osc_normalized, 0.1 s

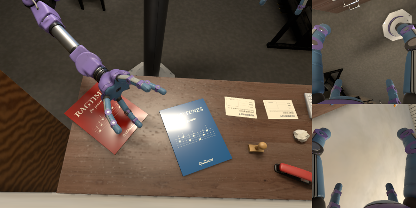R 677 -394 229, 92 39 3, -10 17 98, 195, tips 0 -110 179, 110 0 179, 0 109 179, -110 0 179. L 444 406 279, 0 0 -100, 0 -100 0, 195, tips 0 110 179, 110 0 179, 0 -110 179, -110 0 179. Camera 914 -495 809, -36 24 -90, 43 90 6

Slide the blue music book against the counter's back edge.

[0.023, -0.069, -0.020, 0.009, 0.009, -0.179, -1.00, 0.000, 0.000, 0.000, 0.000, 0.000, 0.000, 0.000, 0.000, 0.000, 0.000, 0.000, 0.000, 0.000, 0.000, 0.000, 0.000, 0.000, 0.000, -1.00, 0.000, 0.000, 0.000, 0.000, 0.000, 0.000, 0.000, 0.000, 0.000, 0.000, 0.000, 0.000]
